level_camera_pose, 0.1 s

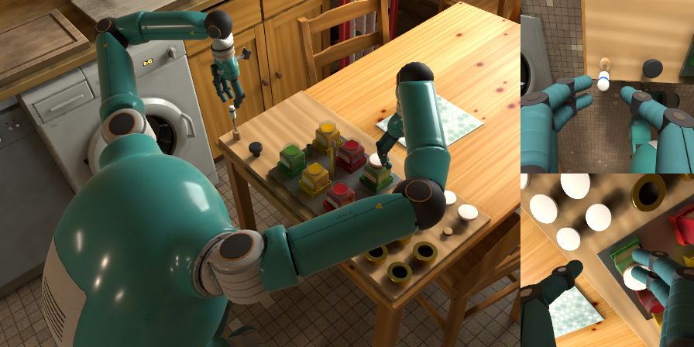R 252 863 829, -1 100 0, -99 -1 -12, 56, tips 0 -37 146, 12 36 147, -12 36 146. L -175 838 1085, -1 100 0, 60 1 -80, 31, tips 0 24 145, 12 -24 146, -12 -24 146. Base. Camera 1747, -8 73 68, 99 11 0
R563716457499600500401499488056t500500500i500500500m500500500 L456709521499600500560501420031t500500500i500500500m500500500 B500500500

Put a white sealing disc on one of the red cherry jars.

R574720450499600500401499489056 L456709521499600500560501420034t500503501i500499501m500499501
